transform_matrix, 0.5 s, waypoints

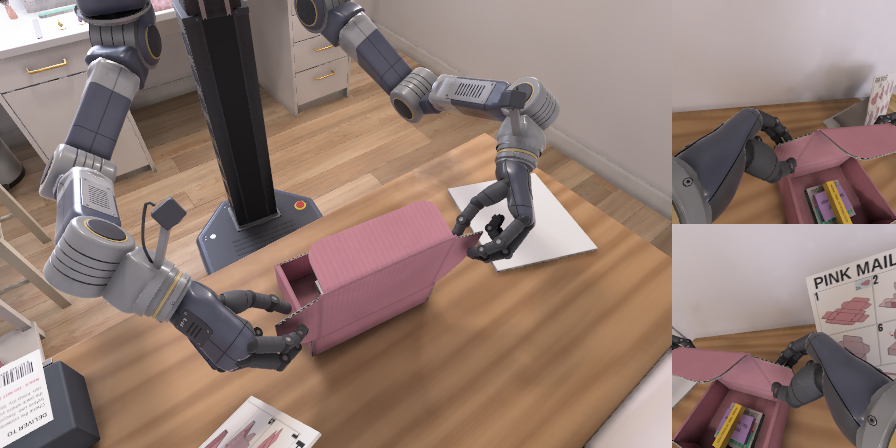R 714 -148 173, -2 79 -61, 100 0 -4, 24, tips 15 27 124, 24 66 125, 6 67 125, -10 40 66, -21 39 60. L 715 145 173, -2 -79 -62, -100 0 3, 24, tips 15 -28 124, 24 -67 125, 6 -66 125, -10 -40 66, -21 -39 60. Base. Camera 930 -204 639, -55 31 -77, 46 89 2
right matrix: 0.028 0.999 -0.024 0.714 0.612 0.002 0.791 -0.148 0.790 -0.037 -0.612 0.173; gripper: 0.024; thumb: 0.015 0.027 0.124; index: 0.024 0.066 0.125; middle: 0.006 0.067 0.125; ring: -0.010 0.040 0.066; little: -0.021 0.039 0.060
left matrix: 0.027 -0.999 -0.020 0.715 -0.619 -0.002 -0.786 0.145 0.785 0.034 -0.618 0.173; gripper: 0.024; thumb: 0.015 -0.028 0.124; index: 0.024 -0.067 0.125; middle: 0.006 -0.066 0.125; ring: -0.010 -0.040 0.066; little: -0.021 -0.039 0.060
base: 0.000 0.000 0.000

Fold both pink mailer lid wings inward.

right gripper: 0.012; thumb: 0.015 0.031 0.124; index: 0.024 0.056 0.125; middle: 0.006 0.059 0.125
left matrix: 0.028 -0.999 -0.020 0.715 -0.619 -0.002 -0.786 0.146 0.785 0.034 -0.618 0.173; gripper: 0.010; thumb: 0.015 -0.033 0.124; index: 0.024 -0.058 0.125; middle: 0.006 -0.057 0.125
